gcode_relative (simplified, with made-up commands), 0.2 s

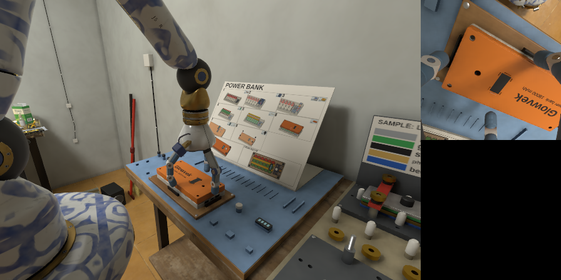R 404 60 918, 1 0 -100, -17 99 0, 109, tips 0 -62 147, 54 31 147, -54 31 147. Base. Camera 197 -349 1184, 48 81 -33, 86 -51 -1

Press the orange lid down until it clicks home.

G91 G1 X-1.2 Y7.5 Z7.8 A0.8 B0.3 C0.2 S87.3
M100 (thumb) 0.0 6.0 0.0
M100 (index) -7.3 -4.0 0.0
M100 (middle) 6.5 -4.0 0.0
